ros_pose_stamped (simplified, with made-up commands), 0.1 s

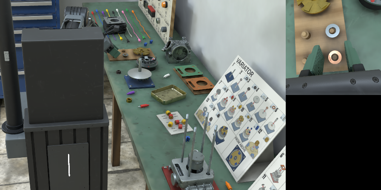R 652 -286 36, 2 -73 -68, -100 -4 0, 43. Base. Camera -1316 40 946, 84 -21 -50, -21 -98 6
pose: {position: {x: 0.6518, y: -0.2864, z: 0.0365}, orientation: {x: 0.661, y: -0.636, z: 0.285, w: 0.277}}
gripper: {position: 0.0432}
base: {forward: 0.0000, left: 0.0000, turn_left: 0.000}

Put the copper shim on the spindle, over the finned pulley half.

pose: {position: {x: 0.6516, y: -0.2864, z: 0.0366}, orientation: {x: 0.661, y: -0.636, z: 0.285, w: 0.277}}
gripper: {position: 0.0032}
base: {forward: 0.0001, left: 0.0000, turn_left: 0.000}
